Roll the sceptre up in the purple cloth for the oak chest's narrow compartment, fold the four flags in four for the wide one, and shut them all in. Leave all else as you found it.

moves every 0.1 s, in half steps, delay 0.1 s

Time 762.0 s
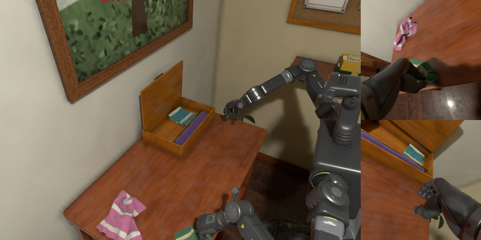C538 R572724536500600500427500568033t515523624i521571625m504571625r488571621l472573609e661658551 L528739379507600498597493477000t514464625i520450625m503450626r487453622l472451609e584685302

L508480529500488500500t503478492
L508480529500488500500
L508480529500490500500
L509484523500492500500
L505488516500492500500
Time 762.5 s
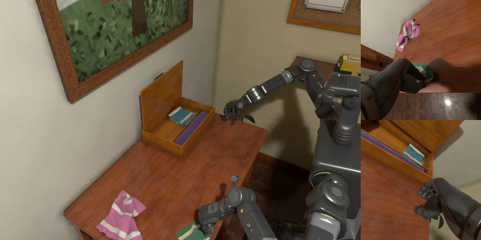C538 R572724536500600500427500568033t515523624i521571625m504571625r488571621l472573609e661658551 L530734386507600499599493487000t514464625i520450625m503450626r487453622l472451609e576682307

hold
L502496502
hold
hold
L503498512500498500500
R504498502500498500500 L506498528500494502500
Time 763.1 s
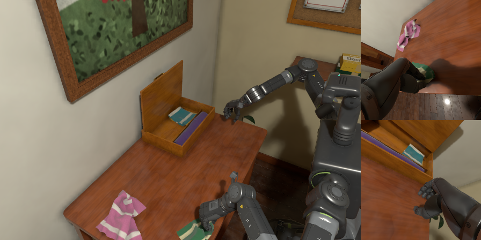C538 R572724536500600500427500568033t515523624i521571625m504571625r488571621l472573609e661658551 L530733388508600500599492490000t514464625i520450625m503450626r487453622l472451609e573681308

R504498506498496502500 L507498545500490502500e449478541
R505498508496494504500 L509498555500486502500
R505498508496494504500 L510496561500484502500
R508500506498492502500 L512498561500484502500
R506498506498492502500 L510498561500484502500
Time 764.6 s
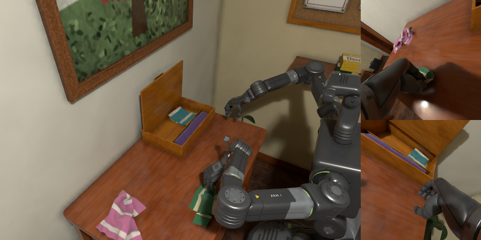C538 R574724542495600492416501554033t515523624i521571625m504571625r488571621l472573609e673663554 L536734434502600500597498523000t514464625i520450625m503450626r487453622l472451609e540671362

R506498506496492504500 L506498559500492502500
R506496506496492502500 L508498561502492502500
R506496506498492502500 L506500559502492502500e504488570
R504498504498494502500 L506502561500494502500e509474575
R504498504498496502500 L506500559500496502500e512484569
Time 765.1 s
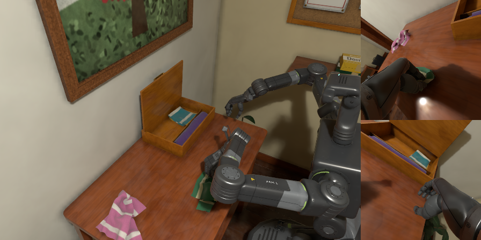C538 R576724544494599488412500548033t515523624i521571625m504571625r488571621l472573609e677666554 L537734450501600501595499530000t514464625i520450625m503450626r487453622l472451609e539670381

R504496504498498502500 L508500559e512500565
R506496504 L508500559502498500500e512506561
R504498502498500500500 L507502557e514510561
R504496502 L507502557500498500500e516508559
R504498502498500502500 L508502559500498500500
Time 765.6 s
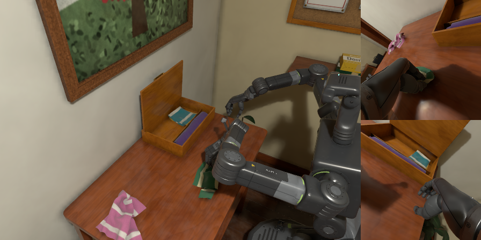C538 R576724545493599486412501547033t515523624i521571625m504571625r488571621l472573609e679667554 L539735466500600500595500532000t514464625i520450625m503450626r487453622l472451609e543669398

R504498502498500502500 L509502557502498500500
R502496502 L505500546502498500500
R502496500 L504500532
R502498498 L503500514
hold
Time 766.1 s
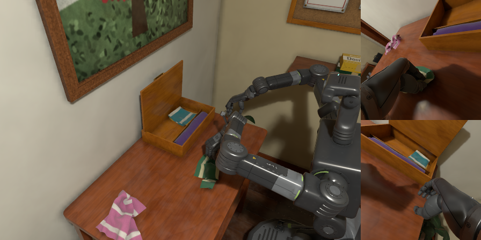C538 R577724547492599485412500547033t515523624i521571625m504571625r488571621l472573609e680668554 L541736479501600500594499534000t514464625i520450625m503450626r487453622l472451609e547671411

hold
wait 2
R500496496
L500496496
hold
R500496496
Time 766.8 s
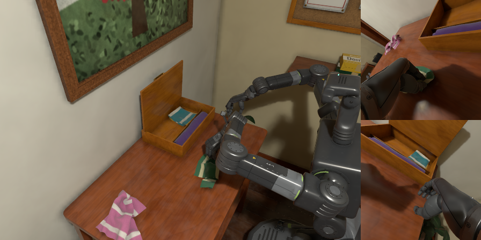C538 R577724546493599485412500547033t515523624i521571625m504571625r488571621l472573609e680668554 L541736479501600500594499534000t514464625i520450625m503450626r487453622l472451609e547671411

hold
L500498498
Lt502481493i500510496m501504497r500498500l500499500
Lt501493497i501496501m501494499r500492500l498492501
Lt501507499i501485501m501484500r499482500l499482501
Lt500513499i500486499m501486500r500481500l500482500
Lt500516500i500483499m500485500
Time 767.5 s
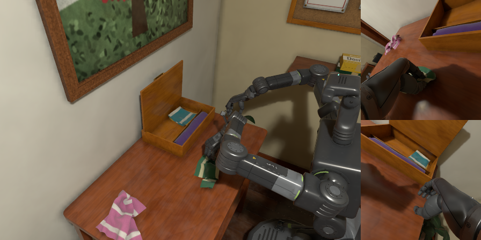C538 R577724546492599485412500547033t515523624i521571625m504571625r488571621l472573609e680668554 L540736479501600500594499534008t515465624i521443626m504441626r487441622l471439610e547671411

Lt500509500i500490499r501492500l501493499
Lt500503500m500495500l501495500
hold
L500498500
L502500502
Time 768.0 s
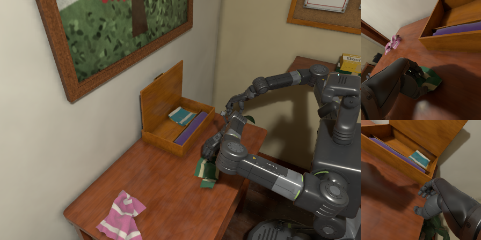C538 R577724546493599485412500547033t515523624i521571625m504571625r488571621l472573609e680668554 L540736479501600500594499534032t515477624i521430625m504430625r488430622l472428610e547671411

L502500502
hold
L500498500
L500498502
L500498502
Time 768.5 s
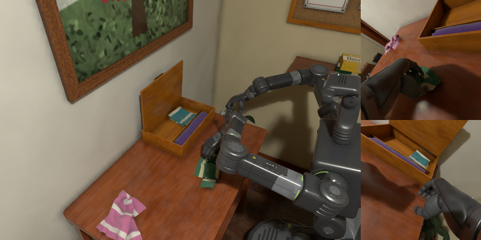C538 R577724546493599485412500547033t515523624i521571625m504571625r488571621l472573609e680668554 L541736480501600500594499534032t515477624i521430625m504430625r488430622l472427610e548672412

L502498502
L502498502
hold
L500498500
hold
hold
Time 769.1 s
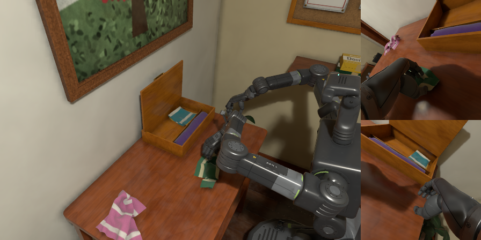C538 R577724546493599485412500547033t515523624i521571625m504571625r488571621l472573609e680668554 L540736481501600500594499534032t515477624i521430625m504430625r488430622l472427610e548672413

hold
R500496496 L502484496500502500500
R498496494 L500468496500504500500
R495494488504500498500 L498450494500508500500e501466488
R493492482506502498500 L495442488500512500500
R492492473506504498500 L486448473500518500500
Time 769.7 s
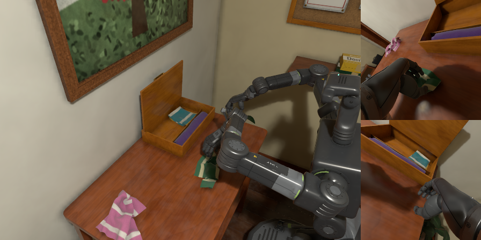C538 R576724545493599486412501547033t515523624i521571625m504571625r488571621l472573609e679667554 L540731481501600500595499531032t515477624i521430625m504430625r488430622l472427610e548668412

R490494467506506500500 L476466458500524500500
R486494463508506502500 L469480448500526500500
R484494459508508502500e468478496 L467484442500528500500
R483492457508508500500 L468488440500528500500
R483492457508508500500 L466490440500528500500
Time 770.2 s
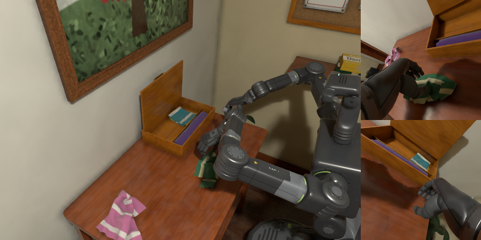C538 R573723537492599492414497552033t515523624i521571625m504571625r488571621l472573609e673663554 L534722470501600500599499510032t515477624i521430625m504430625r488430622l472427610e543663395

R483494457506506502500 L466492440500526500500
R483496455506506502500 L466492440502524500500e495498418
R481496451508508500500 L468498440502522500500
R479496447508510500500e435476482 L468504440500520500500
R475496442508508502500e431470476 L466506440500518500500
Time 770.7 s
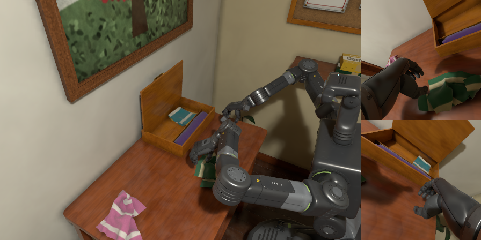C538 R568722526491600499418493557033t515523624i521571625m504571625r488571621l472573609e660659552 L525721455501600500599499486032t515477624i521430625m504430625r488430622l472427610e541663372

R477498443508508500500e429478474 L466508440500518500500
R477498445508508500500e430484472 L466508440500518500500
R477498447506508500500e434484470 L467506444500516500500
R483498457504506500500 L475504454500514500500
R488498469504504500500 L482504465500510500500
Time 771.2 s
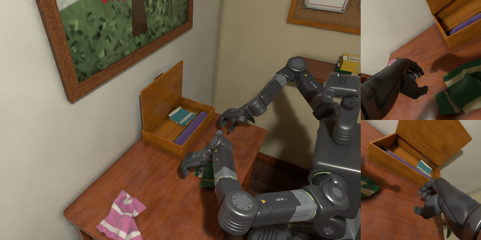C538 R561722512490599507423488563033t515523624i521571625m504571625r488571621l472573609e642653544 L516723439501600500595499470032t515477624i521430625m504430625r488430622l472427610e543667352

R495498484
L500498496
hold
L502498500
hold
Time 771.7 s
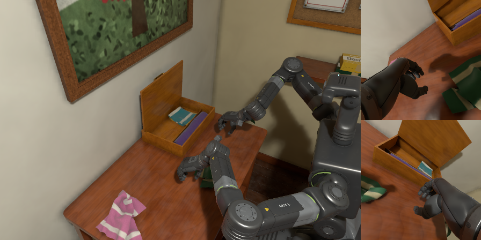C538 R560722508490599509424487564033t515523624i521571625m504571625r488571621l472573609e637652541 L513724435501600500594499466032t515477624i521430625m504430625r488430622l472427610e545668347

hold
R502498502 L502498500
hold
L504498502
hold
hold
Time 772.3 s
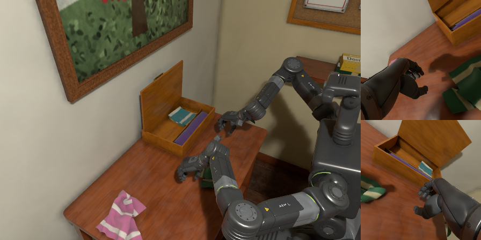C538 R560722508490599509424487564033t515523624i521571625m504571625r488571621l472573609e637652542 L513724435501600500594499466032t515477624i521430625m504430625r488430622l472427610e544668347

hold
L507500508
L513502519
L522504529
R502498502 L526504538500498500500
L529504542e489492547
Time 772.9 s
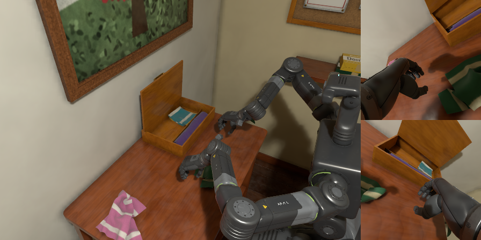C538 R560722508490599509424487564033t515523624i521571625m504571625r488571621l472573609e637652542 L515725438501600500594499466032t515477624i521430625m504430625r488430622l472427610e543668351

L529506544500496502500e489492549
L529508542e491494552
L528514540500498500500
R502496498 L524520536
L520532529
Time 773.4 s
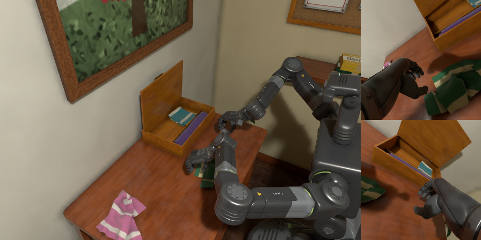C538 R560721509490599509424486564033t515523624i521571625m504571625r488571621l472573609e637652542 L522727450500600500595500468032t515477624i521430625m504430625r488430622l472427610e541667363

L515528521
L511520515
L508508506
L504502502
hold
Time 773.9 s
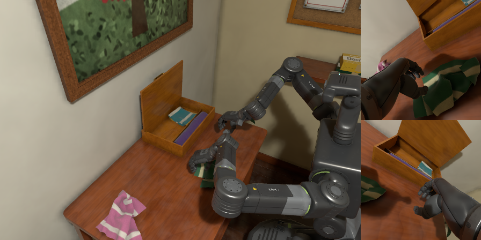C538 R560722508490599509424487564033t515523624i521571625m504571625r488571621l472573609e637652542 L526734455500600500595500469032t515477624i521430625m504430625r488430622l472427610e539670369

hold
R502498500500494500500 L502500498
R502498502500486498500
R502498504498478496500 L500502498
R500498502496472494500 L500504500
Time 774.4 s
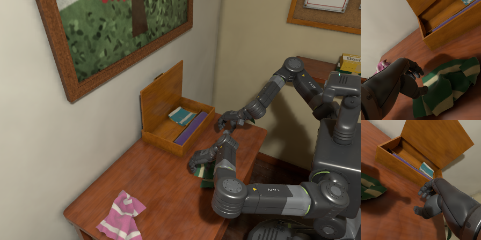C538 R560722509490599508420487558033t515523624i521571625m504571625r488571621l472573609e639652542 L526734455500600500595500469032t515477624i521430625m504430625r488430622l472427610e539670369

R500496502496468494500 L500506498
R500496504498468494500 L502506498
R500496504498468494500 L502504498
R498498502496468494500e521504509 L502504498
R498498500496468494500 L502506500
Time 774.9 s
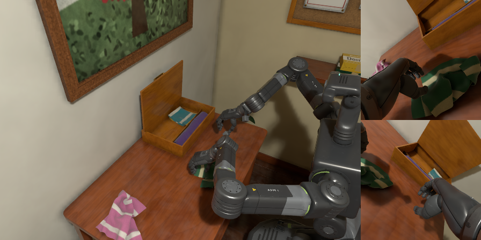C538 R560722509495600503406494533033t515523624i521571625m504571625r488571621l472573609e646654546 L526736455500600500595500469032t515477624i521430625m504430625r488430622l472427610e539671369

R500498502496468494500 L500506498
R500498500496468494500 L500504498
R498500500498468494500 L502506498
R496498498500468492500e498500500 L502506498
R496498496502468492500 L500506498
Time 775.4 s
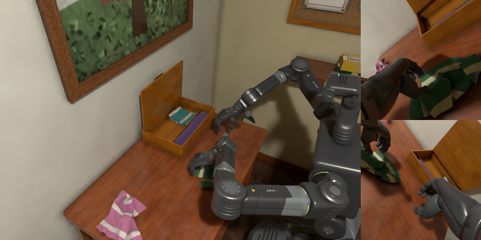C538 R559722510501600500400501505033t515523624i521571625m504571625r488571621l472573609e650656548 L526738455500600500595500469032t515477624i521430625m504430625r488430622l472427610e539673370

R496498496503468490500 L500506498
R496500496503468490500 L502506498
R496500494503468490500 L502504500
R496500494503468490500 L502506500e500498506
R494500494503468490500 L502506500
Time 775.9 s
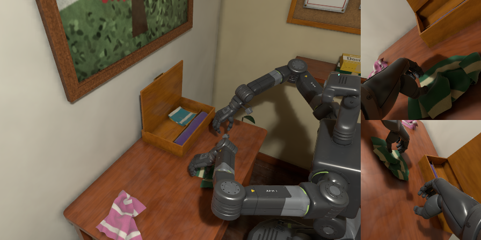C538 R558722509509599504404510476033t515523624i521571625m504571625r488571621l472573609e646657548 L526740455500600500595500469032t515477624i521430625m504430625r488430622l472427610e539674370

R494500494503470490500e476506493 L502504498
R496500492503470490500 L502504498
R496500492503470490500 L500506498
R496500494502474492500 L500504498
R496500496502482496500 L502506498t500499500
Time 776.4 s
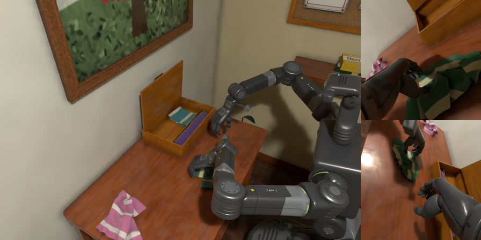C538 R557723508516598510415519451033t515523624i521571625m504571625r488571621l472573609e640660546 L526742455500600500595500469032t515477624i521430625m504430625r488430622l472427610e539674370

R500500498502490498500
hold
L500506498
hold
Lt500497500i500502500m500503500r500503500l500502500
Lt500495500i500504500m500505500r500505500l500504500
Lr500505500
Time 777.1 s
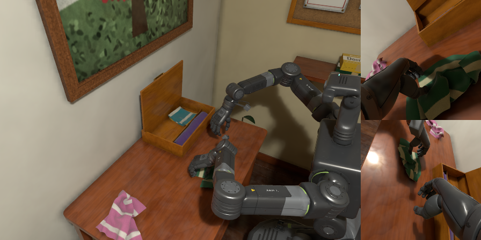C538 R556723507517598512419521445033t515523624i521571625m504571625r488571621l472573609e638661545 L526742455501600500595500469032t515477624i521430625m504431625r488430622l472428610e539674370

Li500504500m500505500r500506500l500505500
Lt501495500i500504500m500505500r500506500l500506500
Li500504500m500505500r500506500l500506500
Lt501495500i500504500m500505500r500506500l500506500
Lt501494500i500504500m500505500r500506500l500506500
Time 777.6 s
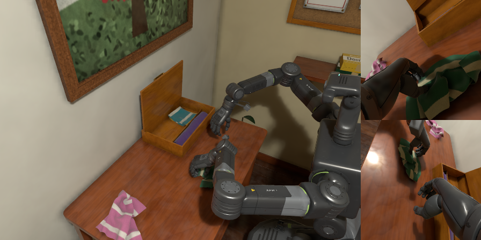C538 R556723507517598512419521445033t515523624i521571625m504571625r488571621l472573609e638661545 L526742455501600500595499468021t514474625i521436625m504439625r488439622l472436610e539674370

Lt501494500i500504500m500505500r500506500l500506500
Lt501499500i500504500m500505500r500506500l500506499
Li500504500m500505500r500506500l500506499
Li500505500m500505500r500506500l500506500
Li500505500m500505500r500505499
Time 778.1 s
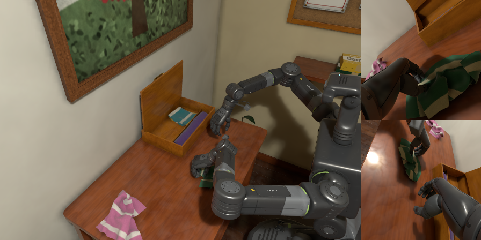C538 R556723507517598512419521445033t515523624i521571625m504571625r488571621l472573609e638661545 L526742455501600500595499468013t515472625i521442625m504446625r488448622l472445609e539674370

Li500505500m500505500l501504500
Li500505500m500505500
Li500505500m500503500
Li500505499l500501500
Lt501492499i499502499m500501499
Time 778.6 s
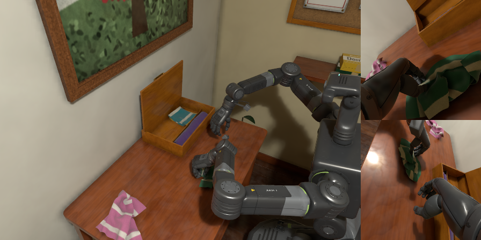C538 R556723507517598512419521445033t515523624i521571625m504571625r488571621l472573609e638661545 L526742455501600500595499469006t515472625i521449626m504453625r487453621l473451609e539674370

Lt501485497i499505498m500503499
Lt502478494i499506497m500504497
Lt502480494i500506497
hold
L502506496t502481494
Lm501502500
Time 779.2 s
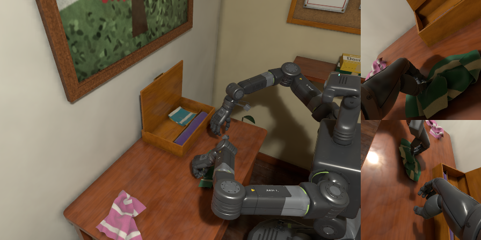C538 R556723507517598512419521445033t515523624i521571625m504571625r488571621l472573609e638661545 L526742455501600500595499468000t515467624i522454624m504456623r487453621l472451609e539674370

L502506498t502481494
Li498507497
hold
hold
Lt502481494
L502506496
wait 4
R499498490502496502500t500494500i500506500m500506500r500506500l500506500 L502504496502500500500
R495500480506492504500r500507500 L502502496504502498500
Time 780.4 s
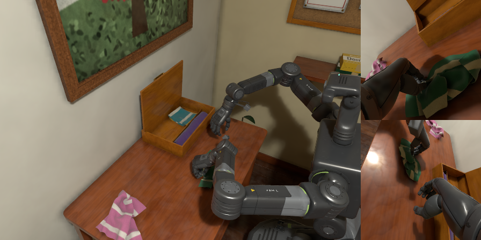C538 R556723507517598512419521445033t515523624i521571625m504571625r488571621l472573609e638661545 L526742455501600500595500468000t514467624i521454624m505456624r487453621l472451609e539674370

R492502465510486507500 L502500496508504496500
R491504457513482509500e475486482 L500498496510506497500t502481494
R491504453515478509500t500499500e475484480 L500494496510508497500
R493504453515478509500e471486478 L498492496510508497500
R493504453513478509500 L500492498512506497500m500503498
